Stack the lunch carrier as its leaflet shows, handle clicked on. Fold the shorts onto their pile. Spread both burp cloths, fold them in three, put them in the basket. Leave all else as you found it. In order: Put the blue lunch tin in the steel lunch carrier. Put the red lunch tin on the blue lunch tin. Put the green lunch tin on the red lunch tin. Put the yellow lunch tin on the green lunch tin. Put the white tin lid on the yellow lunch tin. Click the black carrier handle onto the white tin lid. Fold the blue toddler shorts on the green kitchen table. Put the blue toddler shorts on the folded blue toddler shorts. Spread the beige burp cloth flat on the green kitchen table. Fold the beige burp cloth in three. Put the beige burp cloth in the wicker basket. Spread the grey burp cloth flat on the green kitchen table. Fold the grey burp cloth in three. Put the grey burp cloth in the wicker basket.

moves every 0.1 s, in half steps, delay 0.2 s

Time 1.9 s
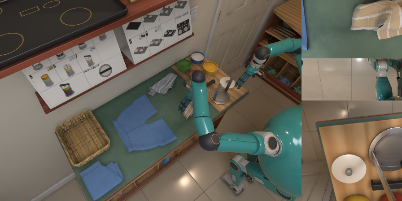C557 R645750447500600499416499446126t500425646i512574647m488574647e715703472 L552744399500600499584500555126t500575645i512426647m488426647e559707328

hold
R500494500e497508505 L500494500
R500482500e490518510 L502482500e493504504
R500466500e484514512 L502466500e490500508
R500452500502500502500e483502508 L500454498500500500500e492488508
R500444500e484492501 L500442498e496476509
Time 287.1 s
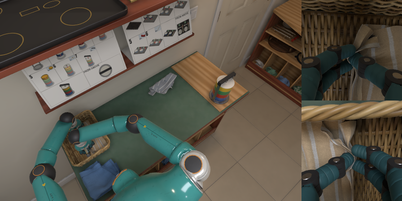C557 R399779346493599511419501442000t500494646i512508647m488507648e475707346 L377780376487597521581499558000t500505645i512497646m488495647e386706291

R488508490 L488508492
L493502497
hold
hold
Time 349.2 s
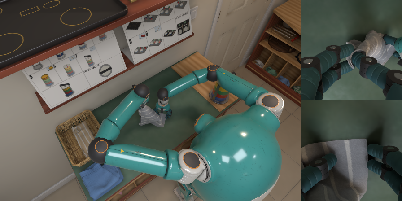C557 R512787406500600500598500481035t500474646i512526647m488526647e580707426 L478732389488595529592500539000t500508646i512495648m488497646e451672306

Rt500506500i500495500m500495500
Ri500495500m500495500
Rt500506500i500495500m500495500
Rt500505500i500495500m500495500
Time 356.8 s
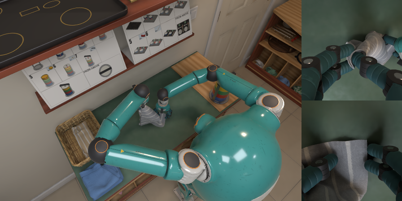C557 R512787406500600500598500481034t500474645i512528647m488523646e580707426 L478732389488595529592500539000t500508646i512495648m488497646e451672306

Rt500504500m500496500
Rt500504500m500496500
Rt500504500i500499499m500496500
Rt500504500m500496500
Rt500504500m500496500
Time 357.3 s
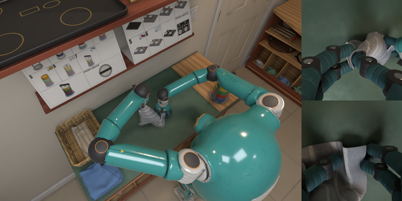C557 R512787406501600500598499481025t500480645i512527647m488517646e580707426 L478732389488595529592500539000t500508646i512495648m488497646e451672306

Rt500504500m500495500
Rt500504500
Rt500505500m500495500
Rt500505500m500494500
Rt500505500
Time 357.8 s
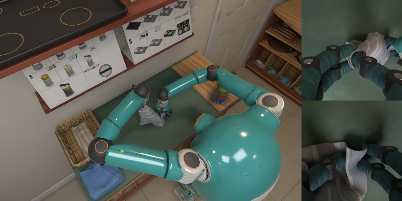C557 R512787406500600500598500481019t500484646i512526646m488514647e580707426 L478732389488595529592500539000t500508646i512495648m488497646e451672306

Rt500505500m500494500
Rt500505500m500493499
Rt500505500m500493499
Rt500505500m500492499
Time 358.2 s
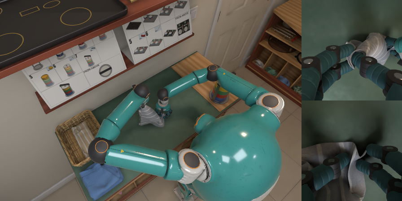C557 R512787406500600500598500481013t500490646i512526646m488512648e580707426 L478732389488595529592500539000t500508646i512495648m488497646e451672306

Rt500506499m500493499
Rt500506500m500492499
Rm500491498
Rt500502499m500496498
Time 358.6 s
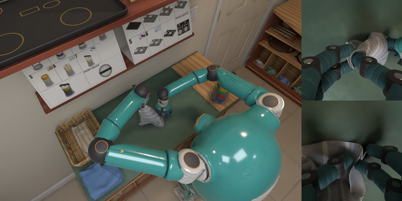C557 R512787406500600500598500481007t500495646i512526646m488510648e580707426 L478732389488595529592500539000t500508646i512495648m488497646e451672306

Rt500513493i500490498m500486494
Rt500523486i500481495m500477489
Rt500530479i500475491m500470484
Rt500527480i500481493
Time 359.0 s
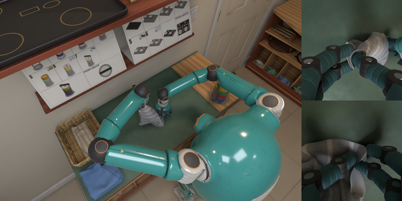C557 R512787406500600500598500481000t500499645i512519645m488511648e580707426 L478732389488595529592500539000t500508646i512495648m488497646e451672306

Rt500526481m500469484
hold
hold
hold
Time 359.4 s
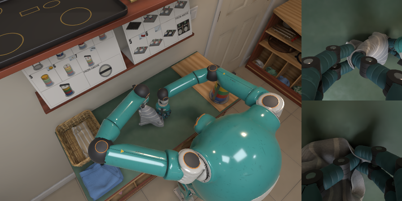C557 R512787406500600500598500481000t500501644i512512643m488511648e580707426 L478732389488595529592500539000t500508646i512495648m488497646e451672306

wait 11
R502482500500506500500 L498500500498498500500
R504456499500512500500 L498500500498494498500
R506442499500516502500 L498500500498490498500
R506442499498520502500 L500500500498490498500
R506450501497526503500 L500502500497492497500
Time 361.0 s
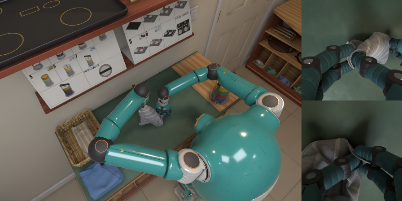C557 R512781406500600500597500475000t500502643i512511643m488510648e582702428 L478732389488595527591500542000t500508646i512495648m488497646e451672307

R506452501495532505500e517470513 L498502498495490497500
R506454501495534505500 L496502499496490499500
R506454501495534505500 L498500500498492498500
R508456498495534503500 L500502498497492497500
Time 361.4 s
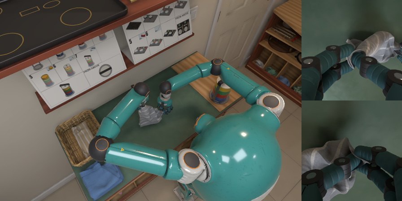C557 R514769406496600498589502455000t500502643i512511643m488510648e586696431 L477732388487596524587500548000t500508646i512495648m488497646e452671308

R506454499495534505500 L498502498497490497500
R506454501495534505500 L498500500498490498500
R506456501495534503500 L498502500496492499500
R506454501495534503500 L498502498496492499500
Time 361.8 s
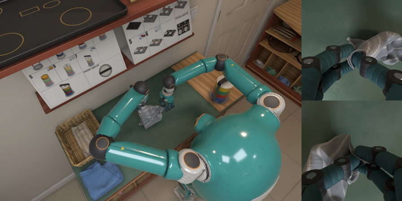C557 R515759406491600496575504434000t500502643i512511643m488510648e590692434 L477732388488597521584499554000t500508646i512495647m488497646e452672309

R506454499495534505500 L498500498498490498500
R506454499495534505500 L498500498497490497500
R506456501495534505500 L498500498497492497500
R506454501495532505500e518470506 L498502500498492498500
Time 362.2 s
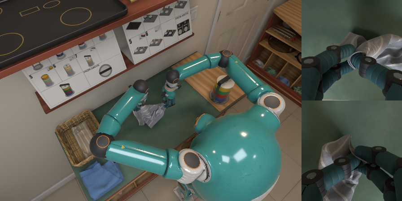C557 R516749406487599495555503416000t500502643i512511643m488509648e594687435 L477732388487598518580499560000t500507645i512496647m488497646e452672310

R506454501495532505500 L500502500496490499500
R506458499495532505500 L500500498496490499500
R506462499495528503500 L498498498498492498500m500522487
R504478499496516501500
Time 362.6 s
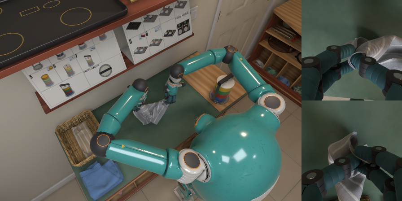C557 R517739406481598495532501405000t500503643i512512643m488509648e598681436 L476732388488598514575500566000t500507645i512496647m488497646e452672312

R500494500500506500500 L500502500500498498500
hold
hold
hold
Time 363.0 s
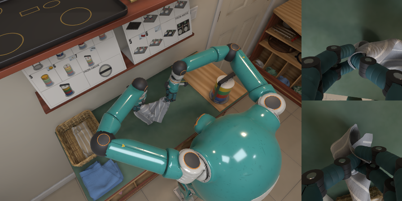C557 R518735406480598496522500402000t500503643i512512643m488509648e598680436 L476732388489598513573500568000t500507645i512496647m488497646e452672312

hold
R500500500
hold
hold
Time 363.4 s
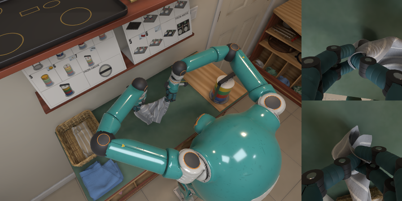C557 R518735406480598496522500402000t500503643i512512643m488509648e598680436 L476732388489598513573499568000t500507645i512496647m488497646e452672312

hold
hold
hold
Lt500474483i500520488m500517490
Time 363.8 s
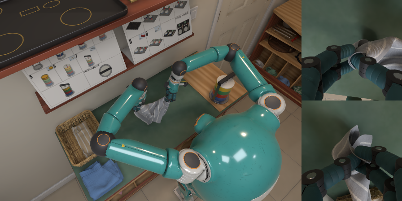C557 R518735406480598496522500402000t500503643i512512643m488509648e598680436 L476732388489598513573500568000t500507645i512496647m488497646e452672312

Lt500494494i500501496m500499497
Lt500519500i500478500m500477501
Lt500529500i500470500m500469501
Lt500532501i500468500m500469501
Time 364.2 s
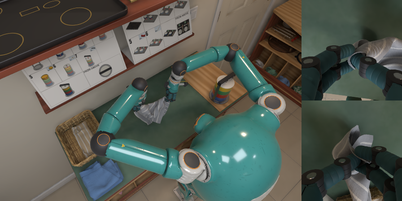C557 R518735406480598496522500402000t500503643i512512643m488509648e598680436 L476732388489598513573500568000t500507644i512495646m488495645e452672312

Lt500518500i500482500m500483500
Lt500506500i500494500m500494500
Lt500499500
hold
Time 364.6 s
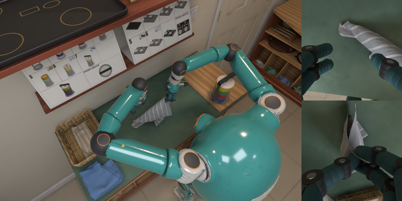C557 R518735406480598496522500402000t500503643i512512643m488509648e598680436 L476732388489598513573500568055t500537645i512465646m488465646e452672312

hold
hold
hold
hold
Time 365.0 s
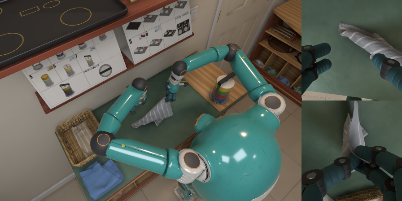C557 R518735406480598496522500402000t500503643i512512643m488509648e598680436 L476732388489598513573500568053t500536645i512465647m488465647e452672312

R504484499501510504500 L493502497497488495500
R506470501500520508500 L488502492493476487500
R506464501500524510500 L485502489492470483500
R506464501500524510500 L485504489492470483500
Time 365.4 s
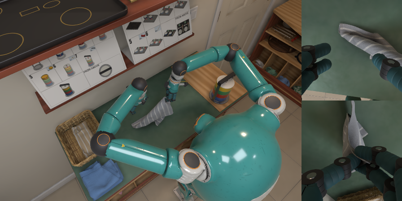C557 R518732406478597497517501402000t500503643i512512643m488508648e600678437 L475733387491599511569499572053t500536645i512465647m488465647e452672312

R506464499502522508500 L484504491493470485500
R506464499502522508500 L484504491493470485500
R506464499500524508500 L486504491493470485500
R508462500500524508500e516470497 L485504489493470485500
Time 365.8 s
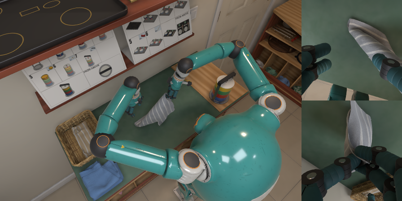C557 R519725406471596502500502400000t500503643i512512643m488508648e603673437 L472733385501600504551496586053t500536645i512465647m488465647e451673310

R508464500500522510500 L485502489494472483500
R506466499500522510500t500524483 L485504489494472483500
R504464499502524508500 L486504491493470485500e498500492
R504462499502524508500 L486504491493470485500e500496490
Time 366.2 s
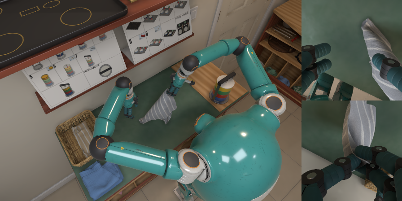C557 R521717406465593508482501402000t500503643i512512643m488508648e607668436 L469734382513599501529496595053t500536645i512465647m488465647e451675308

R506462499502522510500m500471484 L485504489494472483500e497504488
R506460499502522510500 L485504489496472482500
R506462499502522508500 L490506492498474482500
R504456499504522509500 L490502494504474481500
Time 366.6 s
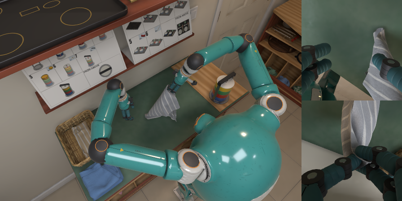C557 R522708406461591515465501406000t500504642i512512643m488509648e608662435 L466735380525597500507498600053t500536645i512465647m488465647e450676305

R504456499506520509500 L490504492505474478500
R502454500506520509500 L492504492507476478500
R502454500506520509500 L494504493507476478500
R502456498506520509500 L492506493505474478500
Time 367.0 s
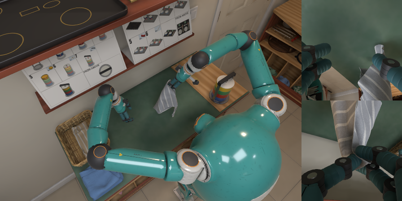C557 R523699406458588525450501413000t500504642i512513643m488509648e608656432 L465735379539592508487497599053t500536645i512465647m488465647e449678299

R502456498506520509500 L492506493505474478500
R502454500506520509500 L492504492507476478500
R502456500506520507500e499464478 L494504491507476478500
R502462500506518507500 L494506493505476478500
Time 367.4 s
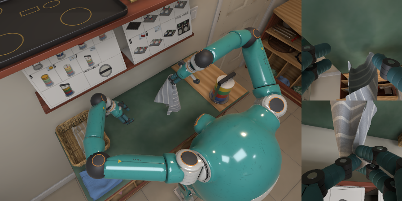C557 R523688406457583535438501422000t500504642i512513643m488509648e608649428 L464736378550584521467496594053t500536645i512465647m488465647e449680291

R502464498506516507500 L494506493505474478500
R502472500505514505500 L494506493505476478500
R502482500503508503500 L495502495503486487500
R500494500 L498502498501496496500
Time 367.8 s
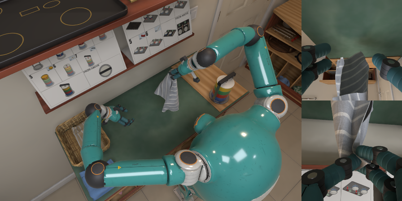C557 R523680406458580544428500431000t500504642i512513643m488509648e607643424 L462737376558574535449499586053t500536645i512465647m488465647e449681285

hold
hold
hold
hold
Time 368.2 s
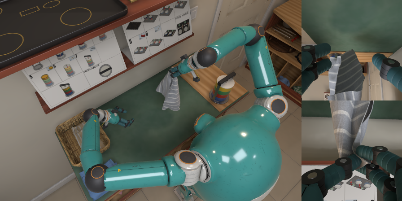C557 R524679406459579545426500432000t500504642i512513643m488509648e607643424 L462738376559571538446500584053t500536645i512465647m488465647e450682284

hold
hold
hold
hold
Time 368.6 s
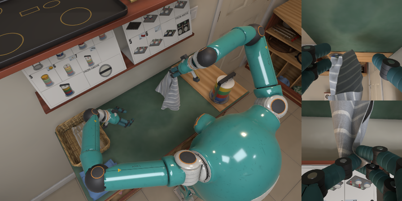C557 R523679406459579545426500432000t500504642i512513643m488509648e607643424 L462738376559571538446500584053t500536645i512465647m488465647e450682284

hold
hold
hold
hold
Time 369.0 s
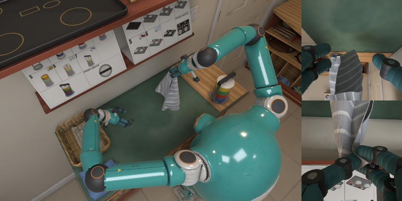C557 R523679406459579545426500432000t500504642i512513643m488509648e607643424 L462738376559571538446500584053t500536645i512465647m488465647e450682284

hold
hold
hold
hold
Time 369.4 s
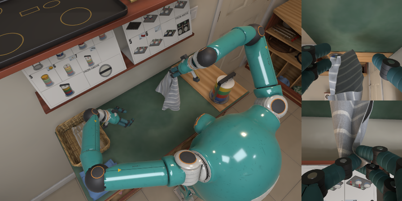C557 R523679406459579545426500432000t500504642i512513643m488509648e607643424 L462738376559571538446500584053t500536645i512465647m488465647e450682284

hold
hold
hold
hold
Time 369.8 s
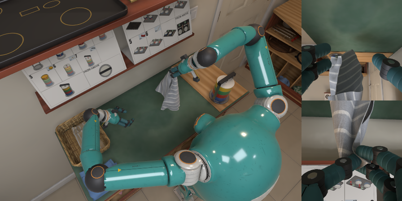C557 R523679406459579545426500432000t500504642i512513643m488509648e607643424 L462738376559571538446500584053t500536645i512465647m488465647e450682284

hold
hold
hold
hold
